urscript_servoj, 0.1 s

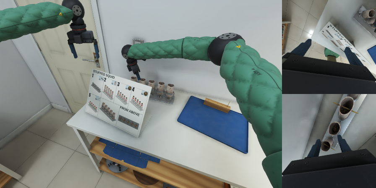R joints 98 12 -108 73 82 -82 -46, 952 28 162, 23 -25 -94, -93 -33 -15, 55. L joints 105 50 -93 98 -80 98 -132, 806 300 374, 0 0 -100, 0 -100 0, 110. Torso joints 732. Base. Camera 153 4 641, 77 0 -63, 0 -100 0
servoj([1.7019, 0.2073, -1.8930, 1.2745, 1.4372, -1.4254, -0.7954]) # right
rq_move(128) # right
servoj([1.8378, 0.8809, -1.6170, 1.7037, -1.3897, 1.7019, -2.3111]) # left
rq_move(0) # left
set_torso([0.732])
set_base([0.000, 0.000, 0.0000])

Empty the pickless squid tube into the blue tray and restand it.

servoj([1.7203, 0.2173, -1.9259, 1.3300, 1.3654, -1.4056, -0.8821]) # right
set_base([0.000, 0.000, -0.0001])
